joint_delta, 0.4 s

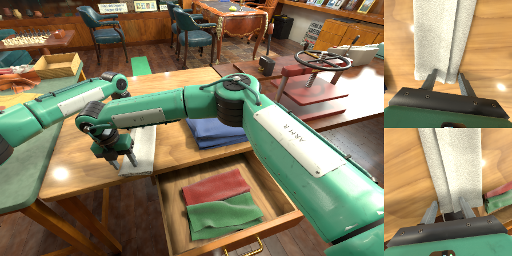R joints 92 -10 -102 73 -84 87 87, 534 165 806, -2 -15 -99, -8 -99 15, 54. L joints 84 26 -88 67 92 -82 -144, 733 150 805, -1 -15 -99, 8 99 -15, 53. Torso joints 512. Base. Head -8 42. Camera 139 -10 1309, 73 -10 -67, -14 -99 0

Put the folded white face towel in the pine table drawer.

R496501497501497497501500 L495499500498497504499500 B500500500
